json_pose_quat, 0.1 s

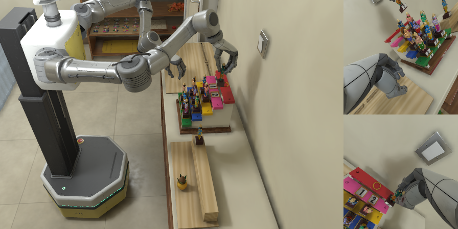R 792 -134 331, -7 -13 -99, 99 10 -8, 7, tips 17 38 134, 25 62 135, 7 60 135, -11 56 131. L 589 124 101, 20 -7 -98, -93 31 -21, 27, tips 15 -29 134, 25 -72 135, 6 -73 135, -11 -73 131. Base. Camera 605 -1189 1045, -2 73 -68, 100 4 1
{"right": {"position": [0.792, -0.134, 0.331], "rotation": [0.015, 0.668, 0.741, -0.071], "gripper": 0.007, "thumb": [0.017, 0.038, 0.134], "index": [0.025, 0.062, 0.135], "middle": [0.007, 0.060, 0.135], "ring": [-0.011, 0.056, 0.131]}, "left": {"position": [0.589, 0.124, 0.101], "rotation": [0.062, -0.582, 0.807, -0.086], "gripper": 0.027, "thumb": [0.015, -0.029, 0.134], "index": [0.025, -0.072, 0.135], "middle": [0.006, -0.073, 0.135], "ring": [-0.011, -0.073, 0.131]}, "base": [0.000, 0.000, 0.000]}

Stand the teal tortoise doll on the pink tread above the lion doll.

{"right": {"position": [0.786, -0.097, 0.307], "rotation": [0.015, 0.668, 0.740, -0.078], "gripper": 0.000, "thumb": [0.017, 0.050, 0.131], "index": [0.024, 0.057, 0.134], "middle": [0.006, 0.055, 0.133], "ring": [-0.011, 0.055, 0.131]}, "left": {"position": [0.590, 0.124, 0.101], "thumb": [0.015, -0.028, 0.134], "index": [0.025, -0.072, 0.136], "middle": [0.006, -0.072, 0.136]}}
